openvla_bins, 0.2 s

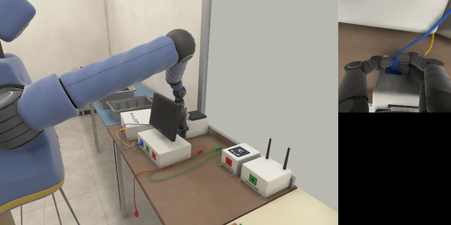R 65 121 1361, 2 92 40, -56 -32 76, 8, tips 0 -16 158, 15 13 158, -15 17 160. Base. Camera 658, 0 -93 -37

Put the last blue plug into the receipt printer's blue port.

130 128 129 128 128 128 0 128 128 128 128 128 128 128 127 127 128 128 128
